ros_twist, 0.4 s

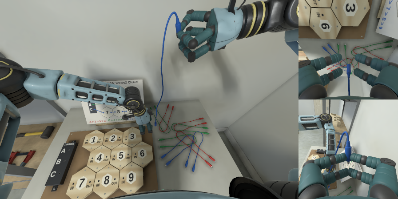R 415 -98 579, 29 91 -30, 93 -20 30, 5, tips 19 -10 108, 19 11 108, -19 5 107, -19 -5 107. L 385 -24 187, 0 -26 -97, 100 0 -1, 24, tips 19 20 109, 19 -20 109, -19 -20 109, -19 20 109. Base. Head -5 48. Camera 132 -8 671, 67 -6 -74, -9 -100 0

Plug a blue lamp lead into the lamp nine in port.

right_twist: {linear: {x: 0.000, y: 0.000, z: 0.000}, angular: {x: 0.00, y: 0.00, z: 0.00}}
right_gripper: {position: 0.000}
right_thumb: {thumb_x: 0.000, thumb_y: 0.000, thumb_z: 0.000}
right_index: {index_x: 0.000, index_y: 0.000, index_z: 0.000}
right_middle: {middle_x: 0.000, middle_y: 0.000, middle_z: 0.000}
right_ring: {ring_x: 0.000, ring_y: 0.000, ring_z: 0.000}
left_twist: {linear: {x: 0.000, y: -0.017, z: 0.001}, angular: {x: 0.01, y: -0.01, z: 0.00}}
left_gripper: {position: 0.023}
left_thumb: {thumb_x: 0.000, thumb_y: 0.000, thumb_z: 0.000}
left_index: {index_x: 0.000, index_y: 0.000, index_z: 0.000}
left_middle: {middle_x: 0.000, middle_y: 0.000, middle_z: 0.000}
left_ring: {ring_x: 0.000, ring_y: 0.000, ring_z: 0.000}
cmd_vel: {linear: {x: 0.000, y: 0.000}, angular: {z: 0.000}}
head: {pan: 0.00, tilt: 0.00}
